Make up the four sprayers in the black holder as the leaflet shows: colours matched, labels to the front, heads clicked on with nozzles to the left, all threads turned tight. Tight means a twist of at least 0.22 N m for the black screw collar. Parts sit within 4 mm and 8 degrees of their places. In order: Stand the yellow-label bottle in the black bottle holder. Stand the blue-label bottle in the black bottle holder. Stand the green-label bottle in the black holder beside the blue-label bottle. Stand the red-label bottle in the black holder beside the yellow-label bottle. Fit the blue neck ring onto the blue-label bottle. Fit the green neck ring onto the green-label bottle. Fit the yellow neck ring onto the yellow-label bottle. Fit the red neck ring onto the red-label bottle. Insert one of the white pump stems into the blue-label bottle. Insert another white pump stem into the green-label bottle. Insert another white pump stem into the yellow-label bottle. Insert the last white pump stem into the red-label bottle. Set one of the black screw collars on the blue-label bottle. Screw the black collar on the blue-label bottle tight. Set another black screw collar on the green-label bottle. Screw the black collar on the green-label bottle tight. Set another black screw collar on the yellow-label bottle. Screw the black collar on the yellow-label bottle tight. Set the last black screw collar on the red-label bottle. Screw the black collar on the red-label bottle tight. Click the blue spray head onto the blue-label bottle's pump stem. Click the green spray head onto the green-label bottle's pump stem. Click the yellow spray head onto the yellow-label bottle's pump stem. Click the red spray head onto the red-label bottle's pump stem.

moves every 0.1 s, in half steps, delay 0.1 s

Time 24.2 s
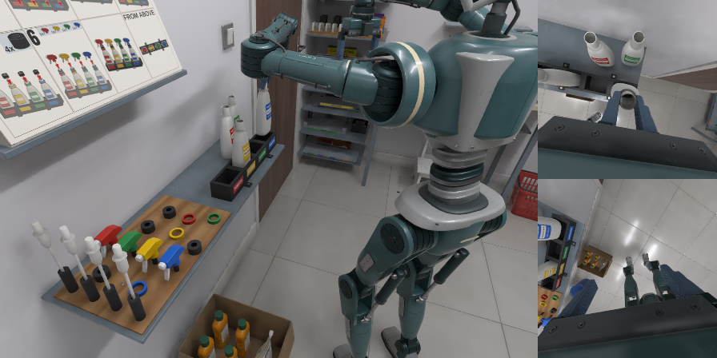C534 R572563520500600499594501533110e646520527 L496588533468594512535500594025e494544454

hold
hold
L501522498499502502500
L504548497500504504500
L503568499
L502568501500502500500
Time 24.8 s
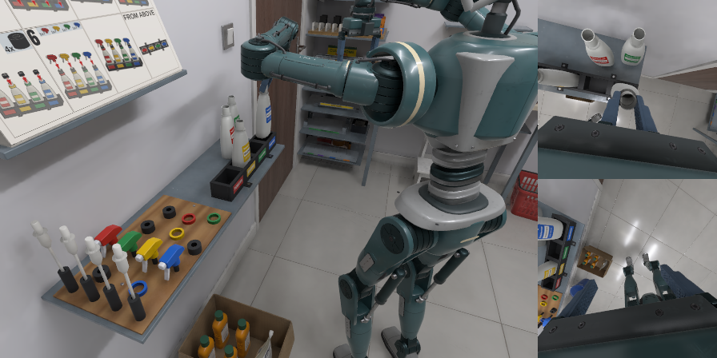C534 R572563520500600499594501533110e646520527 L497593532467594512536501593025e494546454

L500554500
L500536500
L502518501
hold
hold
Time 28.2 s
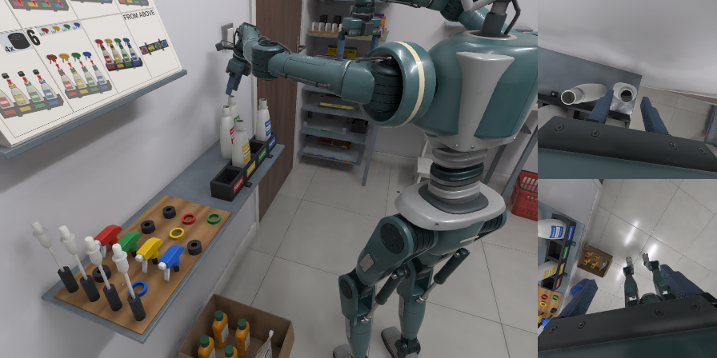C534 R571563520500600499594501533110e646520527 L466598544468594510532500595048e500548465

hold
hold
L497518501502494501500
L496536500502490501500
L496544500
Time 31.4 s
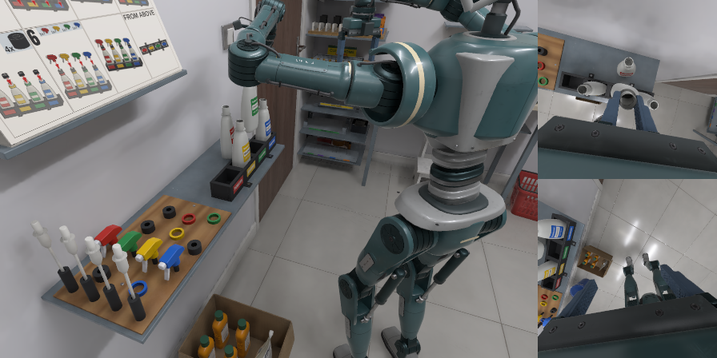C534 R572563520500600499594501533110e646521527 L485578511467594512534500594025e489542434

L511558490
L505532498500502500500
L503512499
L500502500
hold
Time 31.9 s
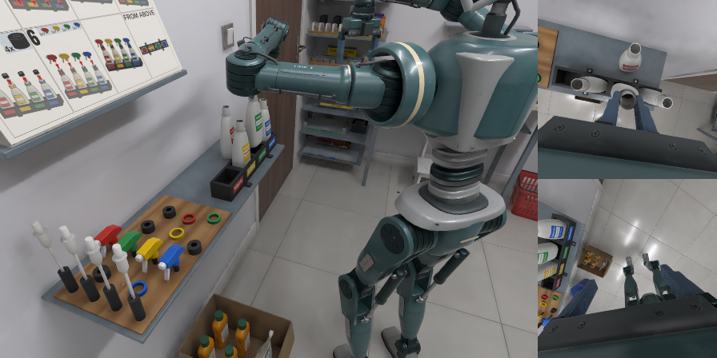C534 R572563520500600499594501533110e646520527 L488588509468594512535500594025e488547430

hold
L500524500
L500548500
L500566500
L500566500
L500554500
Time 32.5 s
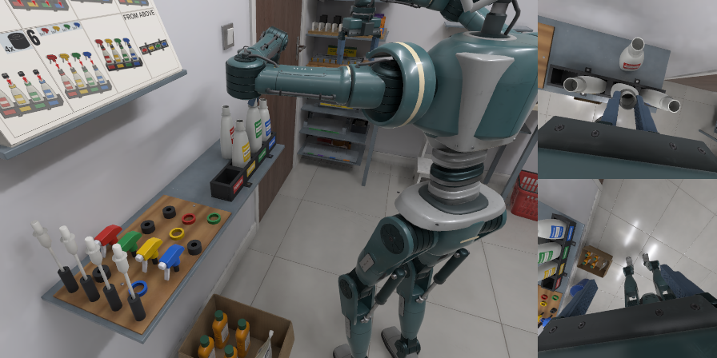C534 R572563520500600499594501533110e646520527 L487596509468594512535500594025e487549429

L500534500
L502516501
L502506501
hold
hold
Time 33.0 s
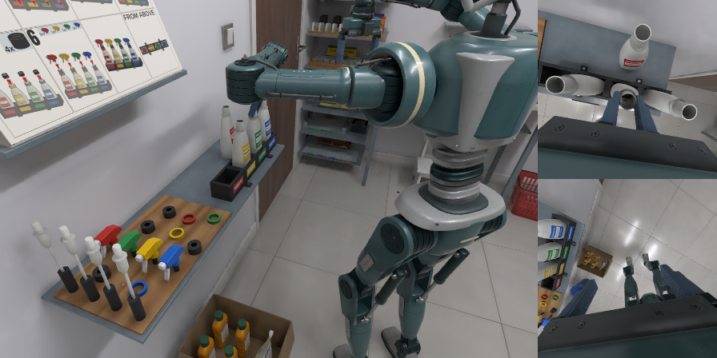C534 R572563520500600499594501533110e646520527 L487604509467594512535500594025e487551429

L500500500500500500500
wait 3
L499500502500500500523
hold
L500500500
hold
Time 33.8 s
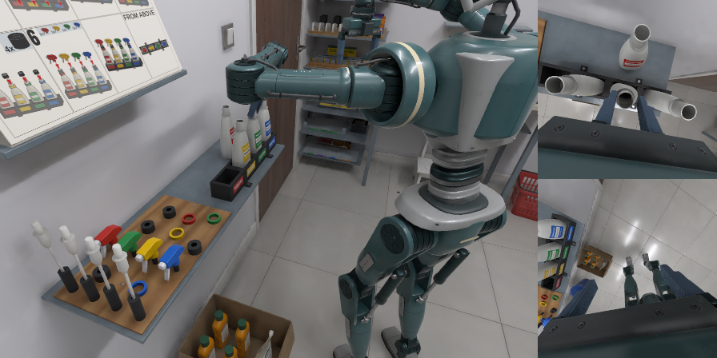C534 R572563521500600499594501533110e646521527 L487604509467594512535500594040e487551429

hold
hold
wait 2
L500484500501500498500
L500466500
L495456502500498500500
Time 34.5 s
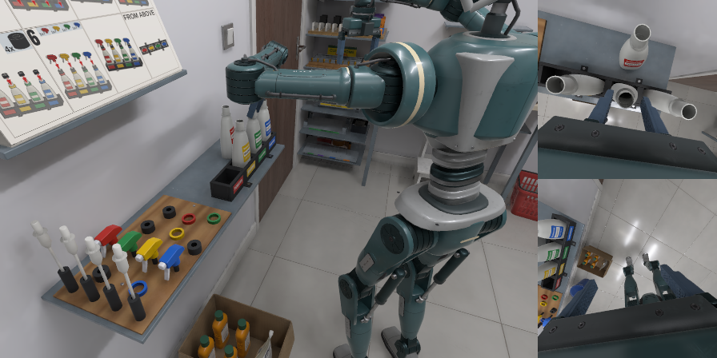C534 R572563520500600499594501533110e646520527 L487603509468594512535500594048e487551429

L487458505500496500500
L467468513500492500500
L443478522500488500500
L425492528501484498500
L417500531501482498500
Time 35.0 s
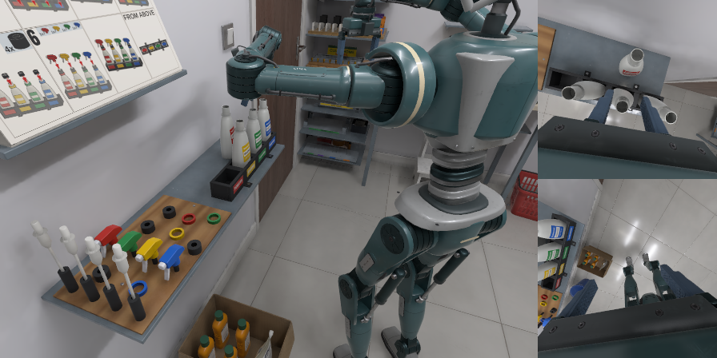C534 R572563520500600499594501533110e646520527 L481594511467594510530500595048e488549431

L425508528500482500500
L438516524499486502500
L459524516499492502500
L479526508502496501500
L495518502502498501500
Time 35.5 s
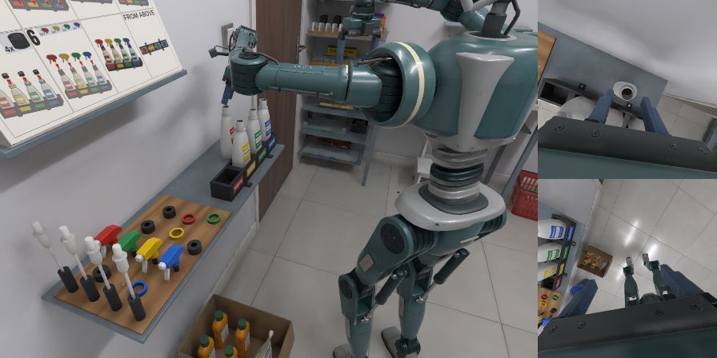C534 R572563521500600499594501533110e646520527 L463597518467594506517500599048e489550440

hold
L500502500
Le501492503
hold
hold
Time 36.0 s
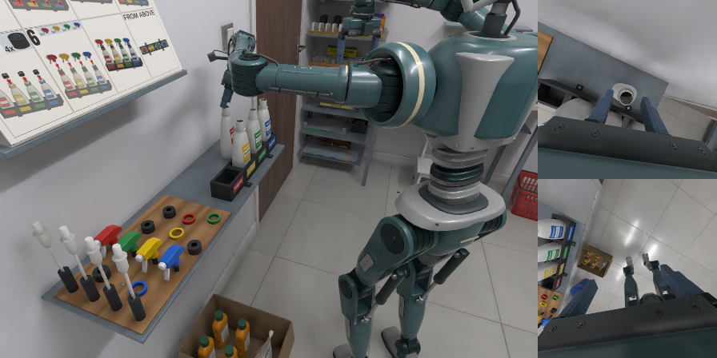C534 R572563521500600499594501533110e646520527 L462599518467594506516500599048e489551440

hold
L500512500500496500500
L498526499500492500500
L498534499499492502500
L500530500
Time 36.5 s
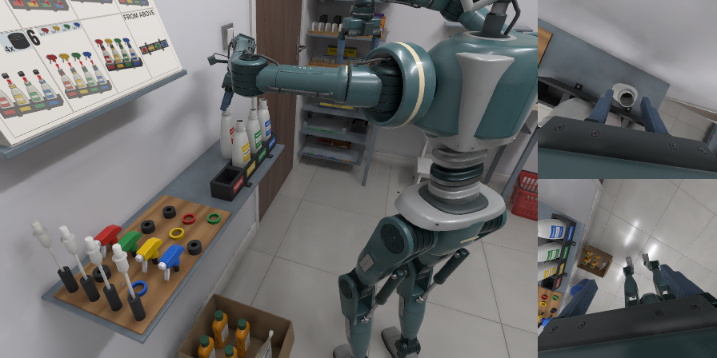C534 R572563520500600499594501533110e646521527 L462603518466594505512500599048e489551441

L500518500
hold
hold
L500500500500500500468
hold
hold
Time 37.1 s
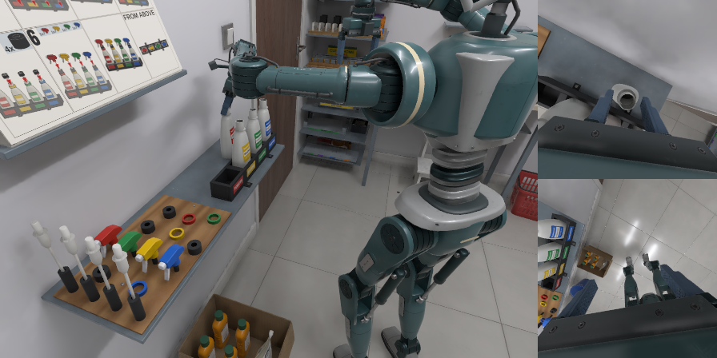C534 R572563520500600499594501533110e646520527 L462606518466594504511500599044e489553441

hold
hold
hold
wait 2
L501482498
L500466491500502500500
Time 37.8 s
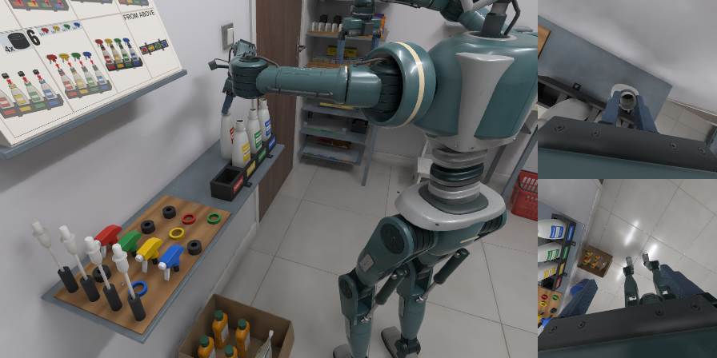C534 R572563520500600499594501533110e646520527 L462606518466594504511500599025e489553441

L495456469501504498500
L489458444501506498500
L486460418498508499500
L484462404498510499500
L487466396498512499500
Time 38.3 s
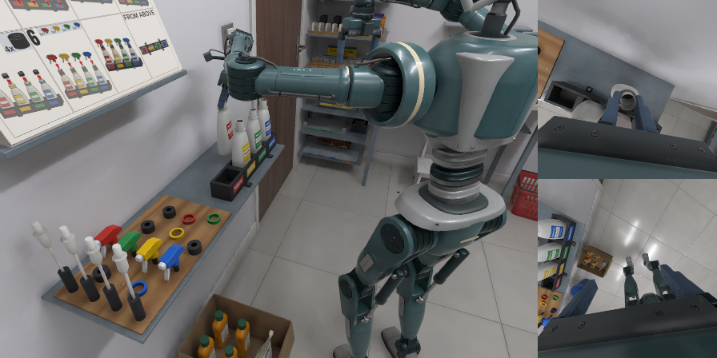C534 R572563520500600499594501533110e646521527 L460596507466594506516500599025e487550430

L491468394500512500500
L495470394500512500500
L502472393499512497500
L517476395499512497500
L533480403498512499500e536514406
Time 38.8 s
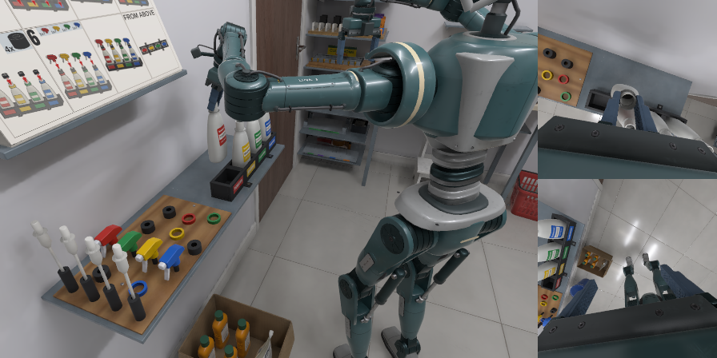C534 R572563520500600499594501533110e646521527 L458587480467594510527500596025e490551402

Re498504499 L549490421498510499500e534518423
L553500443500506500500e533516440
L541512469500504500500e522508464
L524522487
L508520497
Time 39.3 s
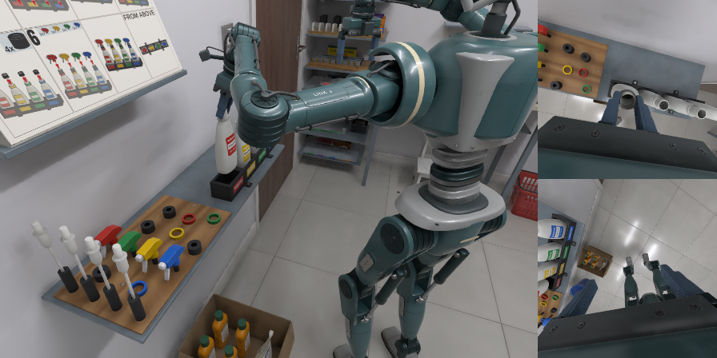C534 R572563520500600499594501533110e646521527 L468585461467594512534500594025e498554383

hold
hold
hold
hold
L496520500500502500500
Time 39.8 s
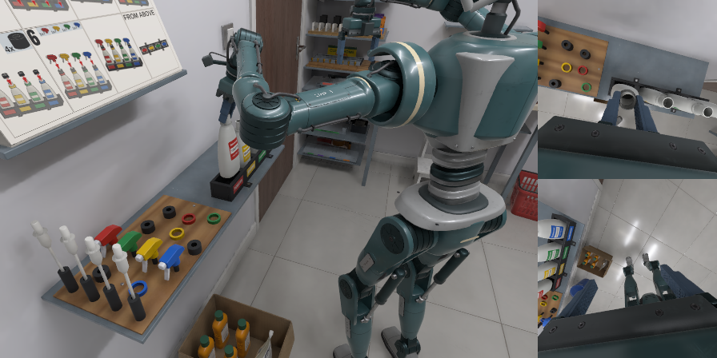C534 R572563520500600499594501533110e646521527 L469588461468594512535500594025e499554382

L491544500
L493562501
L497566501
L500556500
L500536500
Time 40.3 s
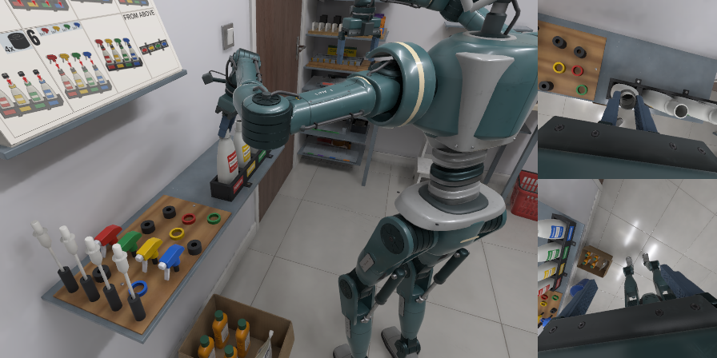C534 R571563520500600499594501533110e646521527 L468601461467594512535500594025e499554381

L502516501
hold
hold
hold
L500502500501500498523
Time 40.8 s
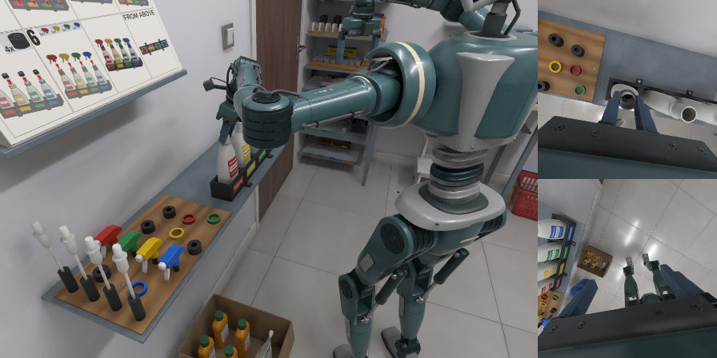C534 R572563520500600499594501533110e646521527 L468604461467594512535501594025e500553381

hold
L500502500
L500500500500500500500
hold
L500500500
hold
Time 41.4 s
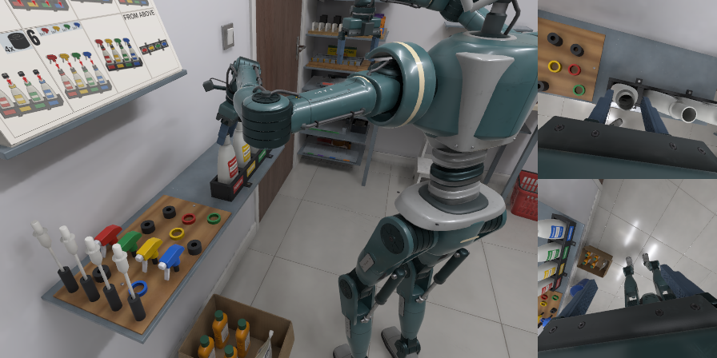C534 R572563520500600499594501533110e646521527 L468604461468594512535500594048e500553381

hold
L500478500
L499458497500500500508
L496452489500494500500e503506495
L491460473500488500500e508508488
L477472445499480497500e517512477
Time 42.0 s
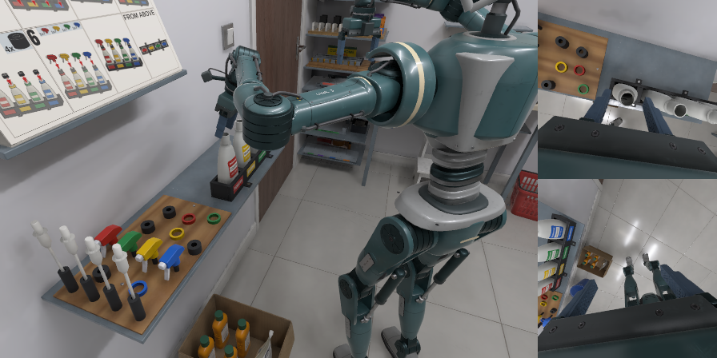C534 R572563521500600499594501533110e646521527 L468596460467594511533500594056e500554380

L467484420499472497500
L464500403499466497500
L461510400499462497500
L462518402500462496500
L465522406500462496500
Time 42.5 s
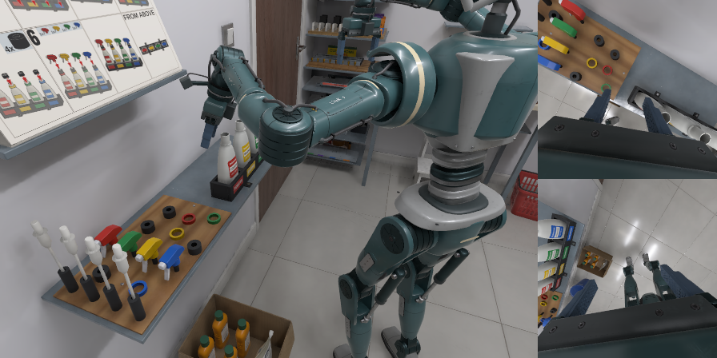C534 R572563520500600499594501533110e646521527 L459595437468595502505500600056e507556371

L466524409499462497500e527508475
L466526413499462497500e523510480
L467526416501462498500e522508482
L469526417502462496500e518506486
L469528417502462496500
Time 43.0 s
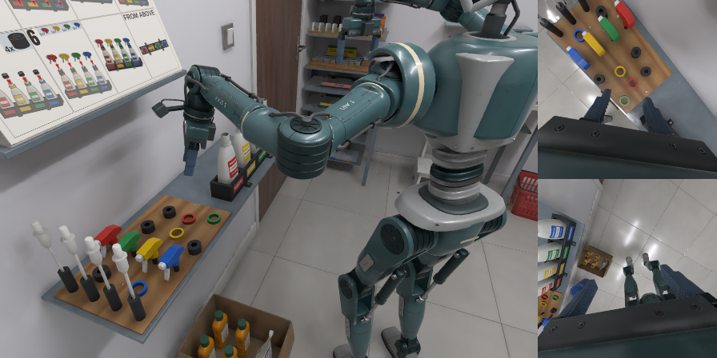C534 R572563521500600499594501533110e646521527 L449601414472596492471500596056e514557364

L468530418501464498500
L468532418499462497500
L469532421501462498500
L469534421502462496500
L469536421502462496500
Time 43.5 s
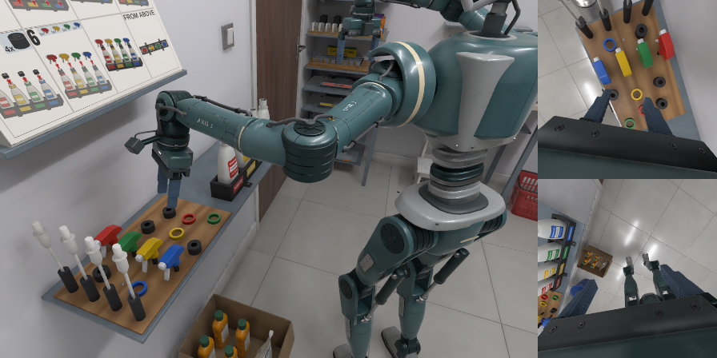C534 R572563521500600499594501533110e646521527 L441609393479597485440500580056e517558362

L469542421501464498500e491514509
L469548421503464499500
L471556422503462499500
L471564426501462498500
L476576438501464498500
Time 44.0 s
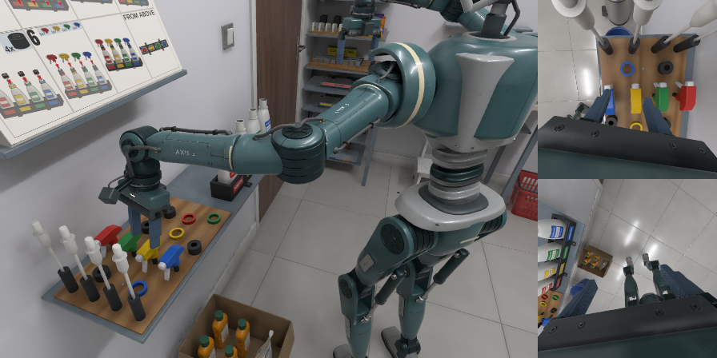C534 R572563520500600499594501533110e646521527 L433622372488597481417500555056e513561366

L480582453502468501500
L487570472502476501500
L494552488502486501500
L498528499500494500500
L500510500
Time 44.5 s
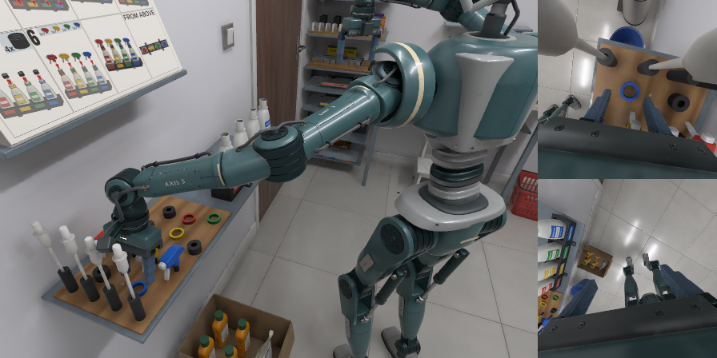C534 R572563521500600499594501533110e646521527 L429639362493598481406500535056e506567374

hold
hold
hold
L495516497
L488530497
L489536499501500503500
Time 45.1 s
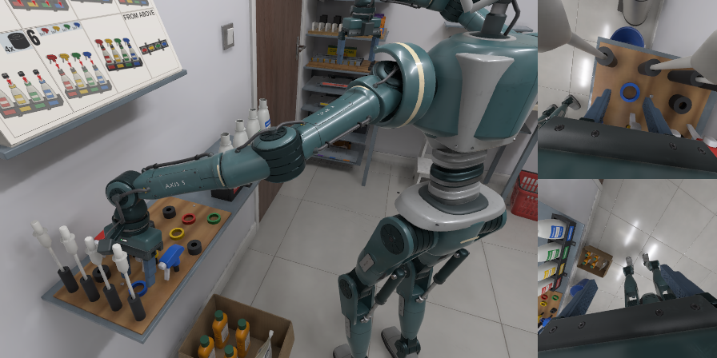C534 R572563520500600499594501533110e646521527 L429641362493598480406501535056e505568376

L494530499
L499520497e499520511
hold
hold
L500500500500500500473
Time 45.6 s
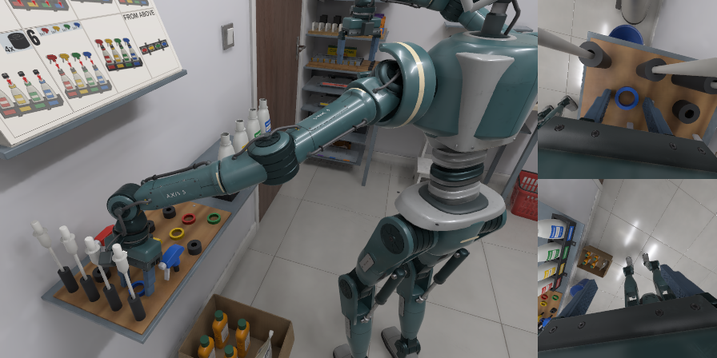C534 R572563520500600499594501533110e646521527 L427647362492598481406499535056e503572380

hold
hold
hold
hold
hold
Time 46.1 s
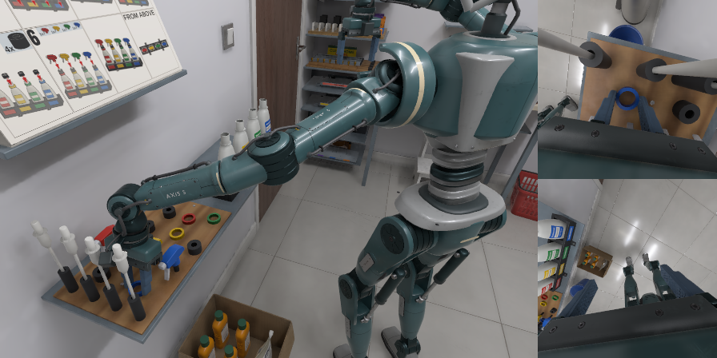C534 R572563520500600499594501533110e646521527 L427647362492598481406499535038e503572380

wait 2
L502476501500502500500
L504452502500504500500
L507424503500508500500
L514408509501510498500
L522398519498514499500
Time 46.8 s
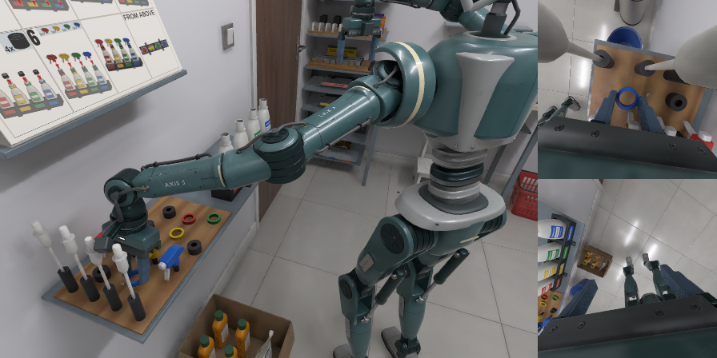C534 R572563520500600499594501533110e646521527 L428636363491598481408499539038e506568375

L530400530498514499500
L540406541500516500500
L546416553501516498500
L549428565501516498500
L548438576501516498500e521496483
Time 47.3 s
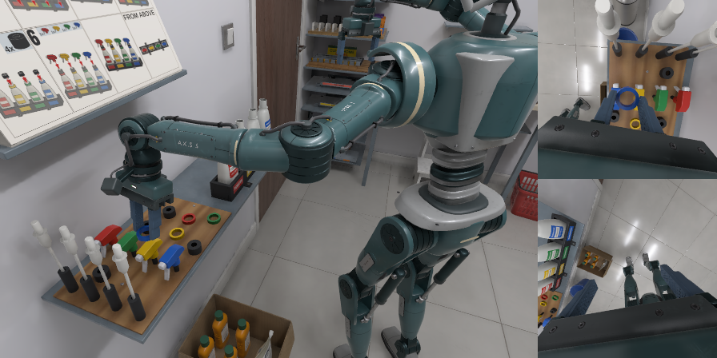C534 R572563520500600499594500533110e646521527 L438611373488598482414499552038e516559363

L548446585500516500500
L546454590500518500500
L543462596501518498500
L539468599501518498500e484482510
L538472602501518498500e477472516
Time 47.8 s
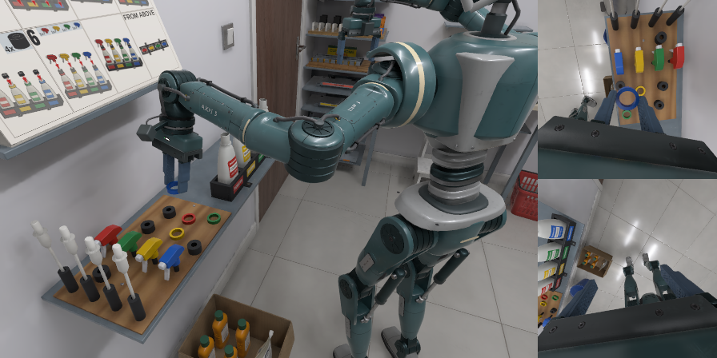C534 R572563520500600499594500533110e646521527 L450598396485598484424499564038e518557361

L537476604501518498500e472490522
L534478605501520498500e462502533
L532480606502520501500e460504537
L532482606502518501500e454496545
L533484607500518500500e454498549
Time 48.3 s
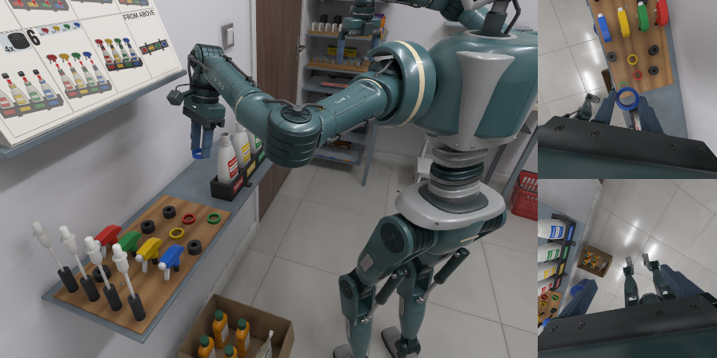C534 R572563520500600499594500533110e646520527 L459592423483598487436499577038e510554368

L532486604500520500500
L531486608500520500500
L533490607501518498500
L533488607500518500500
L532488604500520500500
